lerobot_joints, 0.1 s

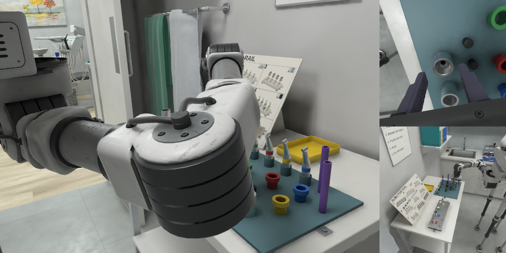R joints 86 93 -77 132 -79 97 -36, 567 -117 78, 0 0 -100, 99 -11 0, 48. Torso joints 609. Base. Camera 155 -544 370, 57 76 -32, 79 -61 -5
{"j1.pos": 85.8, "j2.pos": 93.1, "j3.pos": -77.3, "j4.pos": 132.2, "j5.pos": -79.2, "j6.pos": 97.3, "j7.pos": -36.3, "grip.pos": 44, "t1.pos": 609.2, "forward.pos": 0.0, "left.pos": 0.0, "turn_left.pos": 0.0}

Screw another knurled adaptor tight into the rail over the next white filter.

{"j1.pos": 86.0, "j2.pos": 92.8, "j3.pos": -77.7, "j4.pos": 132.5, "j5.pos": -79.7, "j6.pos": 97.1, "j7.pos": -36.5, "grip.pos": 44, "t1.pos": 609.2, "forward.pos": -0.1, "left.pos": -0.1, "turn_left.pos": 0.0}
